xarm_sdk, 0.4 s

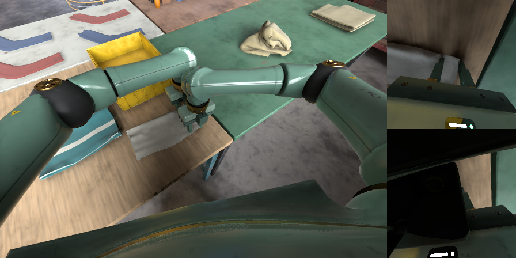R 431 -76 813, -2 4 -100, 31 -95 -5, 35. L 522 -49 813, -1 4 -100, 31 -95 -4, 35. Base. Camera 158 -14 1289, 48 -10 -87, -20 -98 0
right.set_servo_cartesian([430.7, -76.1, 813.2, -177.4, 0.1, 18.2])
right.set_gripper_position(270)
left.set_servo_cartesian([522.2, -48.7, 813.2, -177.6, -0.2, 18.0])
left.set_gripper_position(270)
base.move(0.0, 0.0, 0.0)

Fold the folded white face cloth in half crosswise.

right.set_servo_cartesian([428.6, -70.0, 809.8, -176.3, 0.3, 18.2])
right.set_gripper_position(185)
left.set_servo_cartesian([520.6, -42.2, 808.6, -176.2, -0.2, 17.5])
left.set_gripper_position(183)
base.move(0.0, 0.2, 0.0)
